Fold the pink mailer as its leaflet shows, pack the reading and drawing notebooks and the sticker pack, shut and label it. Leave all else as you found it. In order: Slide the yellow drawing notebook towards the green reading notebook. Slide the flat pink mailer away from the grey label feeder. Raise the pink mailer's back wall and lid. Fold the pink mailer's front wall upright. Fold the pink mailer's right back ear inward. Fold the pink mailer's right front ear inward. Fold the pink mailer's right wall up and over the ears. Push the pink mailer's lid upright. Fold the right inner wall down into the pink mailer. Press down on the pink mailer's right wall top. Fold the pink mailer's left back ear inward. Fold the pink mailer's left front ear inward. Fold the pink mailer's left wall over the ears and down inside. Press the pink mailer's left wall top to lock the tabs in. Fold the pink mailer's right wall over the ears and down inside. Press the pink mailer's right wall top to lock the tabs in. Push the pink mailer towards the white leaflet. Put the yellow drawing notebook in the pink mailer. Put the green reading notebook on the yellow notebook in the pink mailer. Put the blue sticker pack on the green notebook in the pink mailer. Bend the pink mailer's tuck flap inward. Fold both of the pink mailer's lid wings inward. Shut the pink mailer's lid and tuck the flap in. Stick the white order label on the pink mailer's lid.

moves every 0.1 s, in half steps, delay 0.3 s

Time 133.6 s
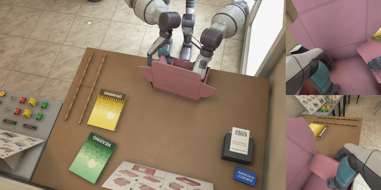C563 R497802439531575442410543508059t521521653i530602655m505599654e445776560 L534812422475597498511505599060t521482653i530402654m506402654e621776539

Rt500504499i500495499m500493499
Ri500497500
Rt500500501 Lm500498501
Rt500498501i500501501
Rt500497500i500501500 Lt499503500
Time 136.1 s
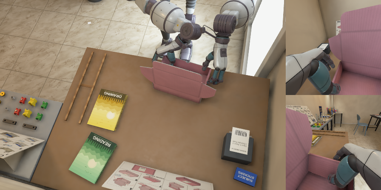C563 R499807440487586451406505533034t522533652i530590654m506585654e462770547 L555789417465592484470505595060t521482653i530402654m506402654e623778544

Rt500507499i500495500m500494499
Rt500508498i500495499
Rt500508498i500495499m500494498 L503504503
Rt501509498i500495499m500493498
hold
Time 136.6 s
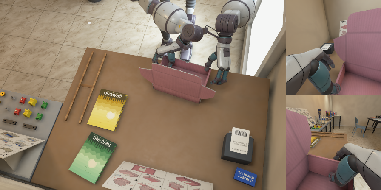C563 R498807440485586452406503534022t522539652i530583654m506581654e468772548 L556788417465592483467505594060t521482653i530402654m506402654e623778544

R499504501t501508498i500496499m500495499 L500504500
R503508506501502501500t501508498i500496499m500495499e515508508 L510506502500496500500
R505512509503504506500t501509497i500495499m500494499e538514514 L527508503500490503500
R507512510505508514500t501510497i500495499m500493498e577520522 L554504497500480506500
R504508507508512520500t501512497i500494499e601514522 L573494488500472508500
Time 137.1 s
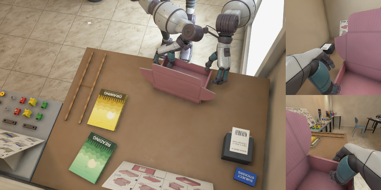C563 R498807440485586452406503534011t522545651i530578652m506576653e468772548 L557788417465592483467505594060t521482653i530402654m506402654e624778545

R503510506509514522500t501513496i500493498m501493497e599506513 L551498491500480506500
R501512504509514522500t501513496i500492498m501492497e582496504 L519502497
R499512501506512519500t500514495i500491497m501491497e567492499
R497510503506510516500i499490497m500490497e554490500
R498510504504506510500t500514496i499490497e533492500 L497500500500500500500
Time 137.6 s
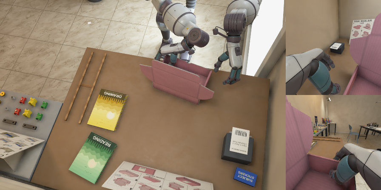C563 R499808442469586459410488542008t523547651i530577653m506575654e486775553 L569788415464590476452504588060t521482653i530402654m506402654e625779549

Re511496501
Ri500490497m500491497
Rt501514495i500489496m500490496
hold
hold
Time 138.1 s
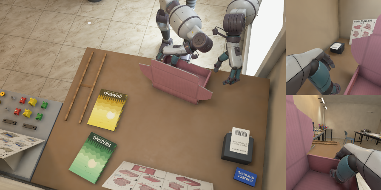C563 R498809442459584464414478547004t523550651i529575653m506573654e498773552 L569788415464590476452504588060t521482653i530402654m506402654e625779549

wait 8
Rt500514495i500488496m501490495
L500502503
hold
hold
hold
R500508500500504500500t500508498i500494498m500494498
R501506501501508499500t500501500i500499500m500499500e523496498
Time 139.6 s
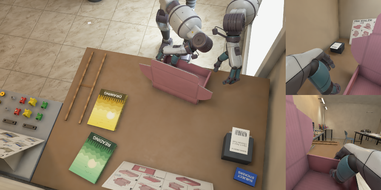C563 R498809442459584464414478547003t523550651i530575653m506572654e498773552 L569788416464590476452504588060t521482653i530402654m506402654e625780549

R504506502501508499500t500499500i500501500m500501500e530494500
R506504503500508500500e530492500
R504500502499508499500t499499499i500501499m500500499e528488498
R504496502499508496500i500501500m500500499e521492500
R500482503495498486500t500496500i500505500m500504499e490512512
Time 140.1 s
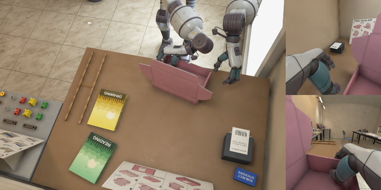C563 R499809443458584466416478550007t523548651i530576653m506574654e501772552 L569788416464590476452504588060t521482653i530402654m506402654e625780549

R496470504491488476500t499486501i500510501m500510499e454532523
R491462502489484470500t499480502i500514501m500515500e432534524
R493466504490482468500t499482502i500515501m500514501e428528519
R493464501490482468500t499486501i500514501m500512501e426520514
R496462498492482467500t500489501i500512501m500509501e425512507
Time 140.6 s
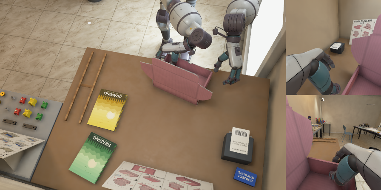C563 R499804443470587461413492549023t522539652i530583653m506581653e500774555 L569788416464590476452504588060t521482653i530402654m506402654e625780549

R496460496493484466500i500506500e425506498
R495456494493484466500e428498493
R498452491495486464500i499499500e431490487
R505456485499486466500i499498500e437482479
R524472467505490476500i500497500e461462452
